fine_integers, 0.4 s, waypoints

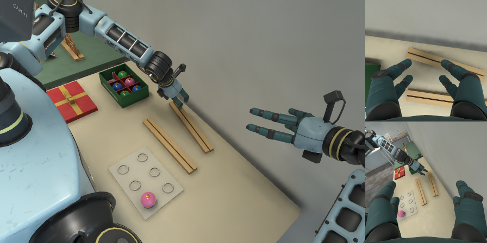R 521 -198 355, 14 88 -45, 91 -29 -30, 112, tips 19 -66 131, 19 66 131, -19 66 131, -19 -66 131. L 539 180 120, 43 7 -90, 14 -99 -1, 55, tips 19 36 131, 19 -35 131, -19 -36 131, -19 36 131. Base. Camera 103 -323 743, 46 48 -75, 77 -63 7
52052,-19761,35516,-18498,-11053,-8410,11170,1858,-6587,13115,1857,6569,13122,-1857,6569,13122,-1857,-6571,13121,53946,18048,11957,-30178,-2024,-6870,5485,1857,3571,13067,1857,-3533,13071,-1857,-3607,13127,-1857,3604,13134,0,0,0

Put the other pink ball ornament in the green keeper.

52046,-19741,35525,-18504,-11055,-8405,11170,1858,-6583,13116,1857,6567,13123,-1857,6567,13123,-1857,-6567,13123,51754,12930,12015,-30859,5552,-6917,5530,1857,3590,13069,1857,-3568,13073,-1857,-3643,13129,-1857,3640,13136,-22,-9,-1
